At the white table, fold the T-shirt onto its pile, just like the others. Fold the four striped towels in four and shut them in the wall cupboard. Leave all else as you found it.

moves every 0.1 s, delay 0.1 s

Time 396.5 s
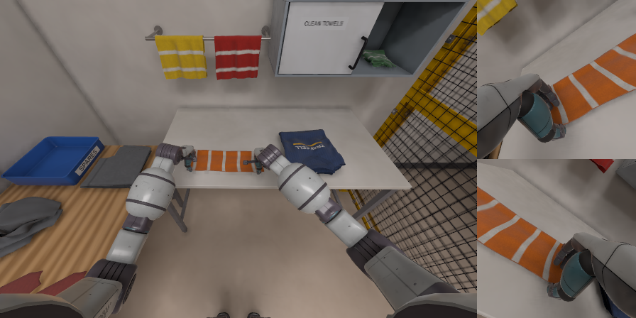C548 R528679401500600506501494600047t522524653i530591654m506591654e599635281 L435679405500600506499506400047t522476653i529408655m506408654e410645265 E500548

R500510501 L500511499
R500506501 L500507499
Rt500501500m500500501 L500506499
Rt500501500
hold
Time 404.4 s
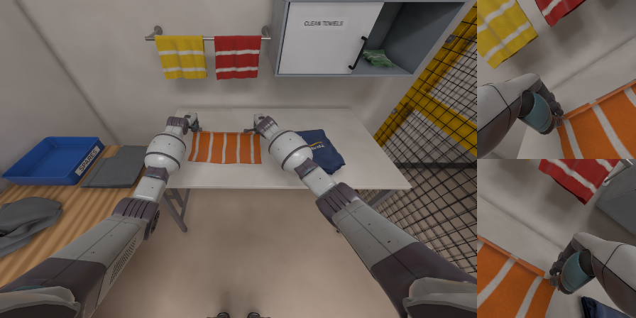C548 R529662463500593537501463593000t521541653i531560654m505559653e577617313 L435662466501593537499537407000t520456653i531439654m508439654e423623307 E500548

R501505509 L500505508
R500503503 L500502503
hold
hold
L500500500
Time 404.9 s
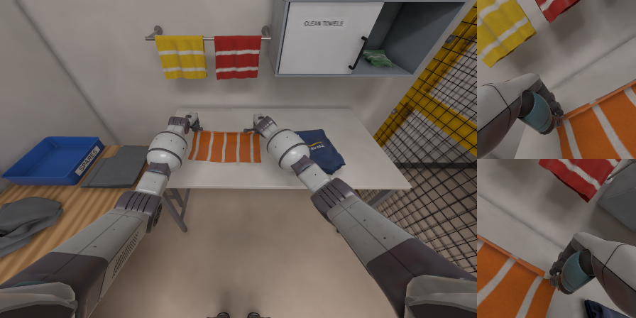C548 R529663464500593537501463593000t521541653i531560654m505559653e575616314 L435663467501593537499537407000t520456653i531439654m508439654e424621309 E500548

hold
R501500499 L500501499
R500500496 L499500496
R500500491501500500500 L499500492501500500500
R499500485502500500500 L500500487502500500500
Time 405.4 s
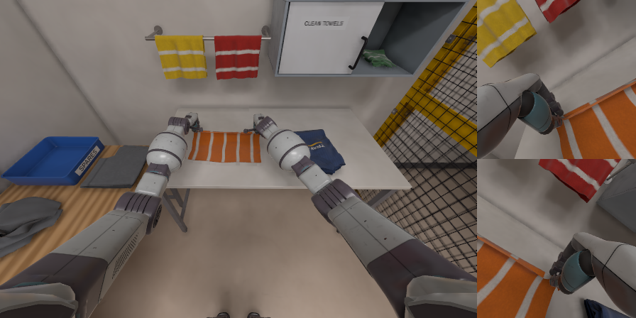C548 R529663462500593538501462593000t521541653i531560654m505559653e576617312 L435663466501593538499538407000t520456653i531439654m508439654e423623307 E500548

R499500481503500499500 L500501483503500500500
R499500479503500500500 L500499483503500500500
R500500480502500500500e514512483 L500500482502500500500
R500501480502500500500e513511484 L500501482502500500500
R499503480502500500500 L499503482502500500500
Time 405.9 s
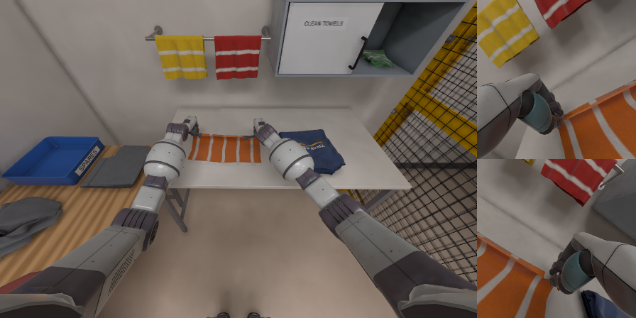C548 R528662452500591542501458591000t521541653i531560654m505559653e583625303 L435663456501591542499542409000t520456653i531439654m508439654e421631296 E500548

R500505480502500500500 L499504482502500500500
R500505480502500500500 L499505481502500500500
R500507480 L500507481502500500500
R500508481501500500500 L500508481502500500500
R500508481502500500500 L500508482502500500500
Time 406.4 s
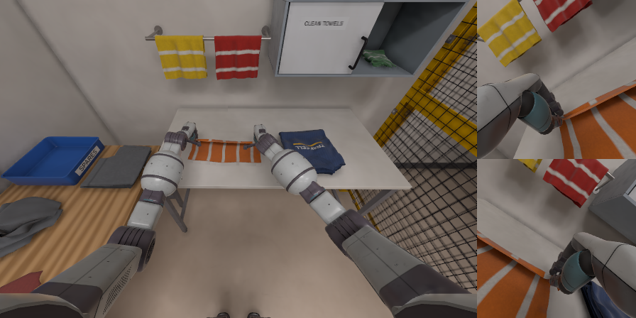C548 R529665441500589545501455589000t521541653i531560654m505559653e587631293 L435665446501589546499546411000t520456653i531439654m508439654e419638285 E500548

R500509481 L500509482
R500510482501500500500e506508485 L500510483501500500500
R500510483e506507486 L500510484
R499511483e504507486 L500512484
R500513483e503508486 L499512484
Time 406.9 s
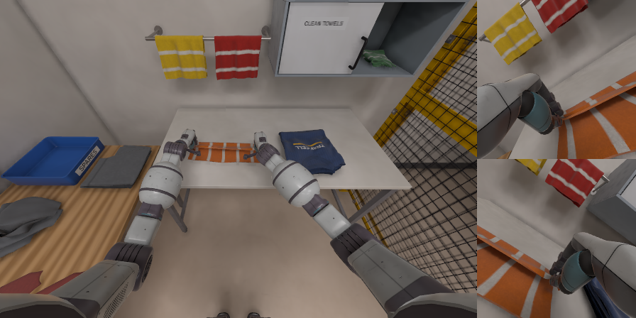C548 R528671431500588547501453588000t521542653i531560654m505559653e589636285 L435671436501588547500547412000t520456653i531439654m508439654e418644275 E500548

R500511484e503507486 L499511485
R500512484e504506487 L500512484499500500500
R500510485498500500500e504504489 L500510485498500500500
R500509487497500500500e504503492 L500509487498500501500
R500506491 L500506491498500500500
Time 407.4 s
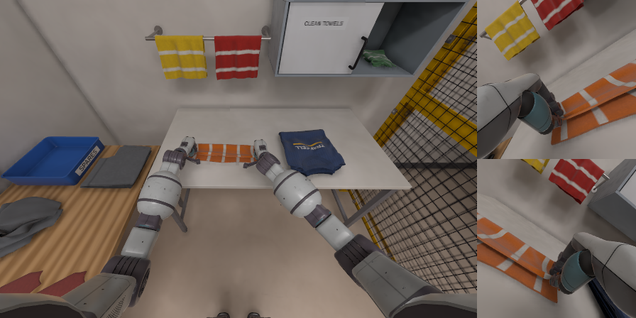C548 R528676423500589545501455589000t521542653i531560654m505559653e591639278 L435676429500589545499545411000t520456653i531439654m508439654e418647268 E500548

R500504494 L500504495498500500500
R500501498499500500500 L500501499
R500500500
hold
hold
